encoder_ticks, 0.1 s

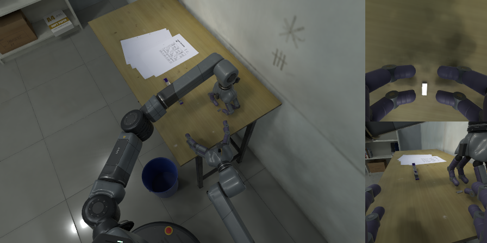R joints 57 23 -74 113 41 -28 111, 576 300 89, 29 93 -23, 95 -30 0, 151, tips 22 -87 176, 22 88 176, -22 88 176, -22 -88 176. L joints 81 45 -62 52 -109 101 -82, 759 396 15, 3 0 -100, 7 -100 0, 31, tips 22 25 156, 22 -25 156, -22 -25 156, -22 26 156. Torso joints 368. Camera 258 -80 1083, 23 43 -87, 80 -59 -8
2692,2308,1205,3334,2515,1729,3310,151,22,-87,176,22,88,176,-22,88,176,-22,-88,176,2965,2557,1342,2644,808,3194,1115,31,22,25,156,22,-25,156,-22,-25,156,-22,26,156,368

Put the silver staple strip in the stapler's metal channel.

2692,2308,1205,3334,2515,1729,3310,151,22,-87,176,22,88,176,-22,89,175,-22,-88,175,2962,2560,1342,2648,809,3192,1116,31,22,25,156,22,-25,156,-22,-26,156,-22,26,156,368
